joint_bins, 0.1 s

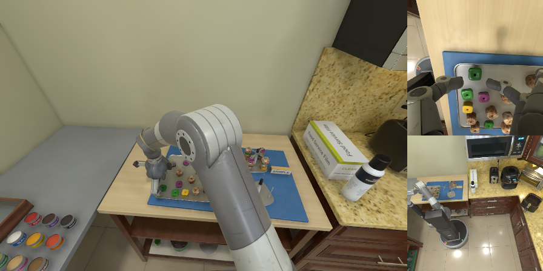R joints -32 35 6 95 -20 58 32, 530 338 54, 0 0 -100, 99 -15 0, 45, tips 0 -35 158, 30 125 157, 0 32 160, -30 125 157. Torso joints 733. Base. Head -2 39. Camera 26 154 754, 78 -3 -63, -4 -100 0

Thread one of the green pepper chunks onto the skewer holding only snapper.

128 129 128 128 128 126 128 74 128 128 128 128 128 128 128 128 128 128 128 128 128 128 128 128 128 128
